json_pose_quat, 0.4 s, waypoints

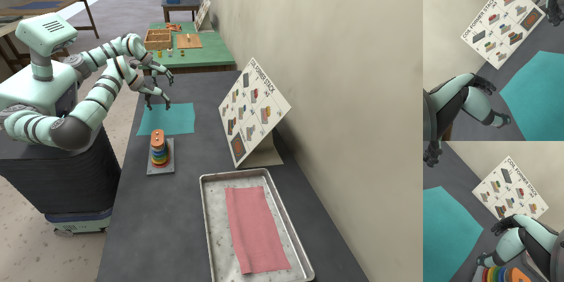R 588 -99 938, 5 0 -100, 100 1 5, 56, tips 13 5 104, 18 74 105, 4 74 105. L 586 106 938, 5 0 -100, -100 -1 -5, 56, tips 13 -5 104, 18 -73 105, 3 -74 105. Base. Camera 753 -830 1403, 6 74 -67, 100 -7 0
{"right": {"position": [0.588, -0.099, 0.938], "rotation": [0.018, 0.704, 0.710, 0.018], "gripper": 0.056, "thumb": [0.013, 0.005, 0.104], "index": [0.018, 0.074, 0.105], "middle": [0.004, 0.074, 0.105]}, "left": {"position": [0.586, 0.106, 0.938], "rotation": [0.017, -0.709, 0.705, -0.017], "gripper": 0.056, "thumb": [0.013, -0.005, 0.104], "index": [0.018, -0.073, 0.105], "middle": [0.003, -0.074, 0.105]}, "base": [0.000, 0.000, 0.000]}

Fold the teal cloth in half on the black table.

{"right": {"position": [0.511, -0.083, 0.840], "rotation": [0.000, 0.702, 0.712, 0.003]}, "left": {"position": [0.509, 0.116, 0.840], "rotation": [0.003, -0.711, 0.703, -0.001], "gripper": 0.057, "thumb": [0.013, -0.004, 0.104], "index": [0.018, -0.074, 0.105], "middle": [0.003, -0.073, 0.105]}}
